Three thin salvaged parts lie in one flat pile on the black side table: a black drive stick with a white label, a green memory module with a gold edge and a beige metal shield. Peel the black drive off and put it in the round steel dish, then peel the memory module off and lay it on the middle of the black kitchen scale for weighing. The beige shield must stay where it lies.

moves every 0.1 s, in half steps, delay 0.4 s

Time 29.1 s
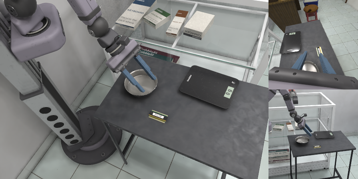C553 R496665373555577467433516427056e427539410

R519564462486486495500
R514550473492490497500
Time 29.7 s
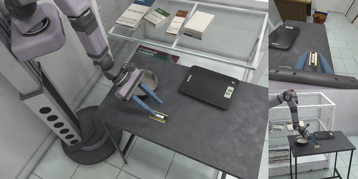C553 R503685357566567465453500412047e439562394

hold
R500502500500500500480
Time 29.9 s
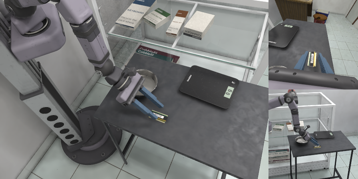C553 R504688356567566465454500411047e440567391

R500506500
R500510500
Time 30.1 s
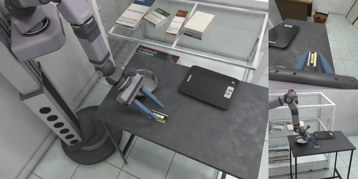C553 R504688356567566465454500411047e441567391

R500512500
R501510498500498500500
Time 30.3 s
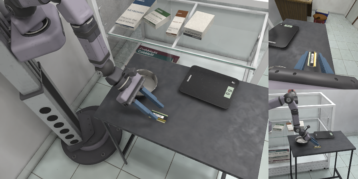C553 R504688356567566465454500411046e441567391

R503510499
R500512500
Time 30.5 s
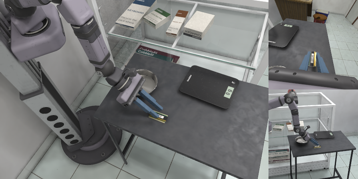C553 R504689356567566465454500411027e441568391

R500512500
R500510500
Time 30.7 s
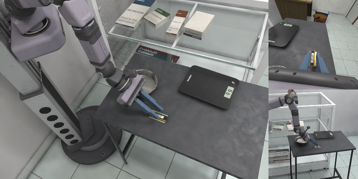C553 R504690356567566465454500411027e441569391

R500508500
R500508500
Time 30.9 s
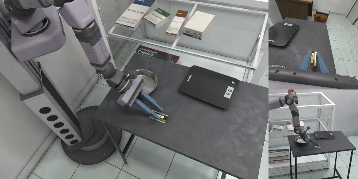C553 R504691356567566466454500411027e441570390

R500506500
R500500500
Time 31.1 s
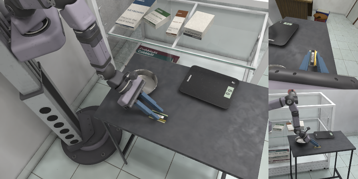C553 R504692356567566466454500411027e442571390

hold
hold
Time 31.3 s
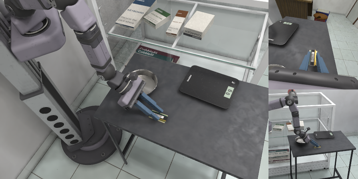C553 R504693356567566466454500411027e442572390

hold
hold
hold
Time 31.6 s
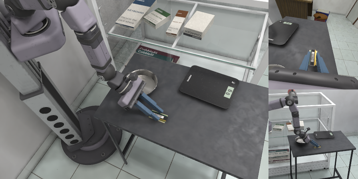C553 R504693356567566466454500411027e442573390

R500500500500500500492
hold
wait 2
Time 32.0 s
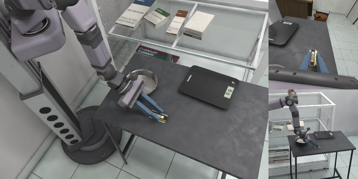C553 R504693356567566466454500411027e442573390

R499486502
R497470508500498500497
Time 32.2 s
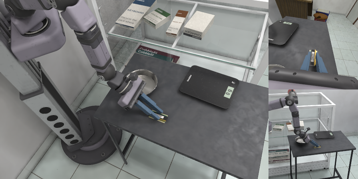C553 R504693356567566466454500411022e442573390

R491454523500496500500
R484442538500494500500
R475440558500492500500
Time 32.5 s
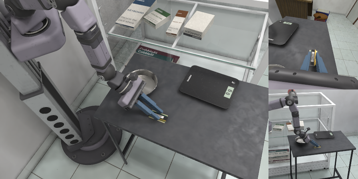C553 R504693356567566466454500411022e442573390

R469444578500490500500
R464458592500486500500
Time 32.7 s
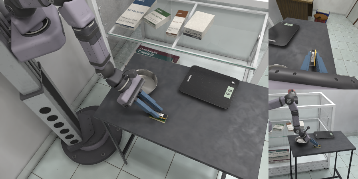C553 R504690357567566466455500411022e441569391

R462476595500486500500
R460502594500486500500
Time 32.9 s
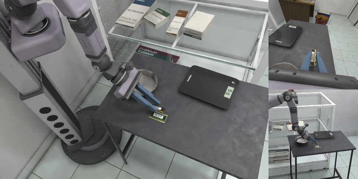C553 R502682362568566468457500410022e439563393

R462526591501486498500
R473546568501488498500
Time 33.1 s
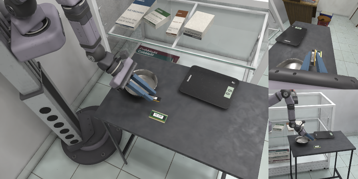C553 R498676372569566471461500408022e437556398

R482558544
R491552520500496500500
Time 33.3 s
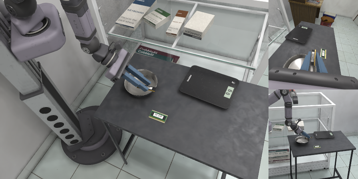C553 R493675383571566474466500406022e437552403

R495536507
R499516502
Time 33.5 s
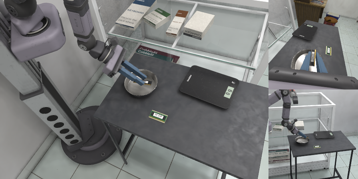C553 R490679392572566478471500404022e440554406

R500504500
hold
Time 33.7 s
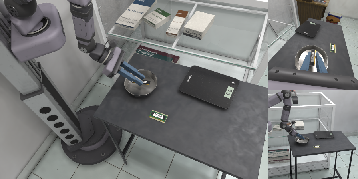C553 R488685396573566479473500404022e445561407

hold
R500502500
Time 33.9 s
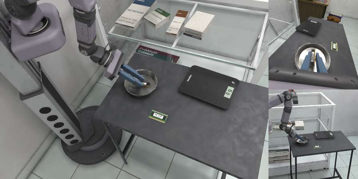C553 R488688396573566480473500404022e448566406

R500506500
R500510500
R500510500
R500508500
